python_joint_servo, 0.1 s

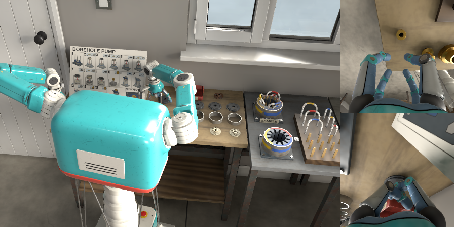R joints 93 11 -88 49 -92 80 -119, 574 -26 22, 11 -13 -99, 99 -7 12, 32, tips 0 26 78, -15 0 90, 0 71 124, -71 0 124. L joints 79 109 -94 138 -91 64 6, 287 418 60, -1 0 -100, 79 -62 0, 42, tips 0 28 123, 27 0 123, 0 -28 123, -27 0 123. Torso joints 325. Camera -933 -469 1247, 74 18 -65, 25 -97 2
right.servo_j([1.628, 0.196, -1.529, 0.848, -1.609, 1.388, -2.075])
right.gripper.move(0.032)
right.move_thumb(0.000, 0.026, 0.078)
right.move_index(-0.015, 0.000, 0.090)
right.move_middle(0.000, 0.071, 0.124)
right.move_ring(-0.071, 0.000, 0.124)
left.servo_j([1.378, 1.905, -1.642, 2.400, -1.595, 1.121, 0.105])
left.gripper.move(0.042)
left.move_thumb(0.000, 0.028, 0.123)
left.move_index(0.027, 0.000, 0.123)
left.move_middle(0.000, -0.028, 0.123)
left.move_ring(-0.027, 0.000, 0.123)
torso.move(0.325)

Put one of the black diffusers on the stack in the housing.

right.servo_j([1.605, 0.180, -1.540, 0.829, -1.622, 1.363, -2.078])
right.gripper.move(0.035)
right.move_thumb(0.000, 0.023, 0.085)
right.move_index(-0.018, 0.000, 0.081)
right.move_middle(0.000, 0.071, 0.123)
right.move_ring(-0.071, 0.000, 0.123)
left.move_thumb(0.000, 0.028, 0.122)
left.move_index(0.028, 0.000, 0.123)
left.move_ring(-0.028, 0.000, 0.123)
